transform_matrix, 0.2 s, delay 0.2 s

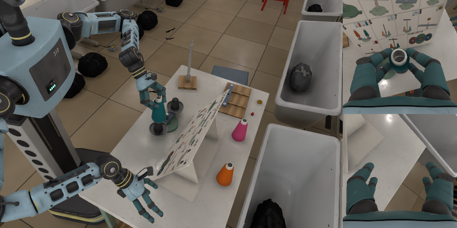R 542 -287 131, 64 -7 -77, 34 -87 36, 106, tips 18 -61 131, 19 61 131, -19 61 131, -19 -61 131. L 474 93 224, 58 -33 -75, -51 -86 -2, 26, tips 19 20 131, 19 -22 131, -19 -26 131, -19 25 131. Base. Camera 637 -593 942, -10 66 -74, 98 18 3
right matrix: 0.693 0.341 0.635 0.542 0.491 -0.868 -0.069 -0.287 0.528 0.360 -0.769 0.131; gripper: 0.106; thumb: 0.018 -0.061 0.131; index: 0.019 0.061 0.131; middle: -0.019 0.061 0.131; ring: -0.019 -0.061 0.131
left matrix: 0.637 -0.506 0.582 0.474 -0.388 -0.862 -0.325 0.093 0.667 -0.019 -0.745 0.224; gripper: 0.026; thumb: 0.019 0.020 0.131; index: 0.019 -0.022 0.131; middle: -0.019 -0.026 0.131; ring: -0.019 0.025 0.131
base: 0.000 0.000 0.000

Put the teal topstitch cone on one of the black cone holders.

right matrix: 0.692 0.341 0.636 0.542 0.491 -0.868 -0.070 -0.287 0.528 0.361 -0.769 0.131
left matrix: 0.631 -0.517 0.579 0.473 -0.395 -0.856 -0.334 0.092 0.668 -0.018 -0.744 0.208; gripper: 0.012; thumb: 0.019 0.008 0.127; index: 0.020 -0.004 0.125; middle: -0.018 -0.005 0.125; ring: -0.018 0.006 0.125
